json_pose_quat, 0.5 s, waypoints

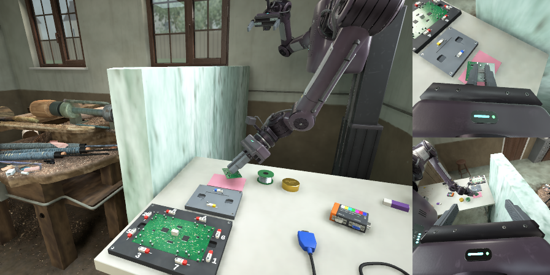R 352 -35 540, 15 86 -49, 99 -16 2, 110. L 360 469 55, 65 35 -67, 47 -88 0, 14. Camera 230 1106 375, 31 -90 -32, -94 -33 0
{"right": {"position": [0.352, -0.035, 0.540], "rotation": [0.319, -0.655, -0.564, -0.390], "gripper": 0.110}, "left": {"position": [0.360, 0.469, 0.055], "rotation": [0.099, -0.886, -0.223, -0.393], "gripper": 0.014}}

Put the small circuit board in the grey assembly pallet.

{"right": {"rotation": [0.319, -0.654, -0.564, -0.390]}, "left": {"position": [0.372, 0.530, 0.055], "rotation": [0.205, -0.791, -0.458, -0.350], "gripper": 0.000}}
